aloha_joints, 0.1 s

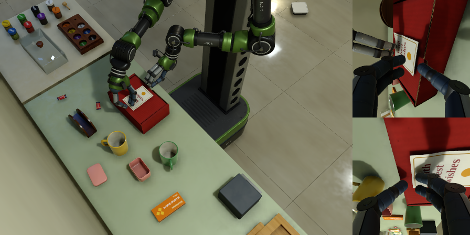R joints -27 7 86 -3 -47 -149, 537 51 103, 2 34 -94, -100 -6 -5, 11, tips 0 -14 145, 12 15 147, -12 13 147. L joints -50 -19 108 -15 -78 55, 398 36 109, 85 5 -53, -53 -4 -85, 19, tips 0 19 145, 12 -18 146, -12 -18 146. Torso joints 734. Base. Camera 843 796 1283, -31 -41 -86, -77 64 -3
[-0.864, -0.334, 1.891, -0.255, -1.368, 0.957, 0.15, 0.000, 0.019, 0.145, 0.012, -0.018, 0.146, -0.012, -0.018, 0.146, -0.469, 0.123, 1.502, -0.047, -0.819, -2.593, 0.09, 0.000, -0.014, 0.145, 0.012, 0.015, 0.147, -0.012, 0.013, 0.147, 0.734, 0.000, 0.000, 0.000]

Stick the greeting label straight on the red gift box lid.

[-0.937, -0.358, 1.833, -0.271, -1.306, 1.046, 0.16, 0.000, 0.019, 0.146, 0.012, -0.018, 0.146, -0.012, -0.018, 0.146, -0.486, 0.083, 1.514, -0.110, -0.704, -2.556, 0.10, 0.000, -0.015, 0.145, 0.012, 0.019, 0.149, -0.012, 0.013, 0.147, 0.734, 0.000, 0.000, 0.000]
